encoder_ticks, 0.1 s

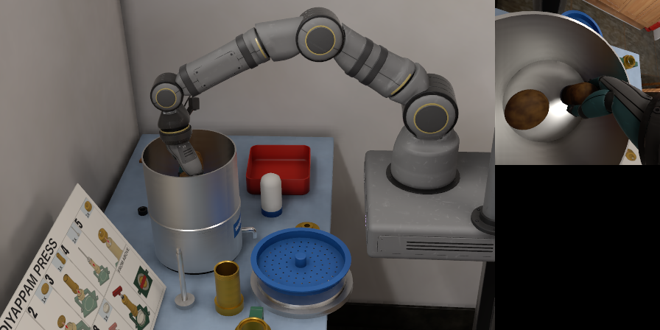R joints 1 48 10 68 -2 70 -131, 559 36 937, 36 -33 -87, -64 59 -49, 51, tips 17 36 104, 17 101 98, 1 98 105. Torso joints 583. Base. Camera 238 1311 1780, 12 -84 -53, -99 -11 -5
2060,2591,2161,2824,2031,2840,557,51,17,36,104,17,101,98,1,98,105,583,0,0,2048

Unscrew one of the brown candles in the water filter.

2066,2595,2178,2822,2009,2849,474,36,18,60,92,18,93,103,3,84,108,583,0,0,2048
